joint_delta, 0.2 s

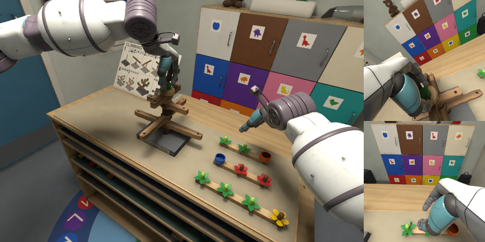R joints 128 56 -82 97 -109 57 -107, 898 -243 154, 14 48 -87, 96 -29 -1, 13, tips 21 35 153, 23 81 155, 9 55 93. L joints 146 35 -87 97 74 -88 67, 820 70 275, -1 -1 -100, -100 -10 1, 34, tips 22 -31 153, 34 -86 154, 9 -85 154. Torso joints 271. Base. Camera 277 -255 572, 73 34 -59, 46 -88 7

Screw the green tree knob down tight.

R500500500500500500500499t500500500i500500500m500500500 L526435460460489349759494t500496500i500504500m500504500 B500500500
